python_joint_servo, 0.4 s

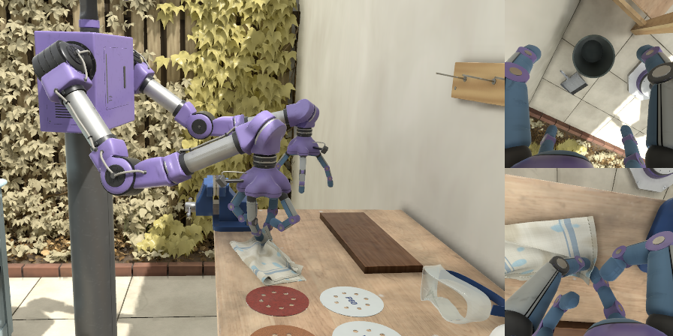R joints 33 17 82 81 -154 -1, 635 -395 910, 0 0 -100, 44 90 0, 0, tips 0 -10 178, 34 0 133, -1 10 178, -34 0 132. L joints 49 0 55 47 -131 137, 737 258 892, 0 0 -100, 0 -100 0, 195, tips 0 110 179, 110 0 179, 0 -110 179, -110 0 179. Camera 717 -1598 1354, -9 97 -22, 99 10 3
right.servo_j([0.578, 0.299, 1.426, 1.419, -2.695, -0.015])
right.gripper.move(0.000)
right.move_thumb(0.000, -0.010, 0.178)
right.move_index(0.034, 0.000, 0.133)
right.move_middle(-0.001, 0.010, 0.178)
right.move_ring(-0.034, 0.000, 0.132)
left.servo_j([0.851, 0.000, 0.962, 0.827, -2.282, 2.399])
left.gripper.move(0.195)
left.move_thumb(0.000, 0.110, 0.179)
left.move_index(0.110, 0.000, 0.179)
left.move_middle(0.000, -0.110, 0.179)
left.move_ring(-0.110, 0.000, 0.179)

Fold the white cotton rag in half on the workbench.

right.servo_j([0.576, 0.294, 1.412, 1.370, -2.646, -0.061])
right.move_thumb(0.000, -0.007, 0.177)
right.move_middle(0.000, 0.003, 0.174)
right.move_ring(-0.035, 0.000, 0.132)
left.servo_j([0.851, 0.000, 0.962, 0.828, -2.282, 2.399])
